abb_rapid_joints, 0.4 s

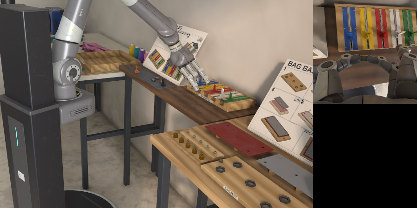R joints -3 14 -32 116 -6 26 83, 573 -286 920, 37 -33 -87, -48 -87 12, 16, tips 0 -23 158, 30 95 176, 0 17 160, -30 95 176. Torso joints 620. Camera -727 -1152 1406, 72 59 -37, 65 -76 5
MoveAbsJ [-2.8,14.4,-31.8,116.2,-5.8,26.1,83.5], vmax, fine, tool0;
g_MoveTo 16.4;
Set_thumb [0.0,-22.8,158.1];
Set_index [30.3,95.0,176.4];
Set_middle [0.0,16.9,160.0];
Set_ring [-30.3,95.1,176.0];
Set_torso [620.1];

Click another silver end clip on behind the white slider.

MoveAbsJ [10.3,19.4,-33.1,110.7,20.9,28.8,43.9], vmax, fine, tool0;
g_MoveTo 1.6;
Set_thumb [0.0,-15.5,154.5];
Set_index [30.3,94.9,176.5];
Set_middle [0.0,6.3,154.5];
Set_ring [-30.3,95.5,175.5];
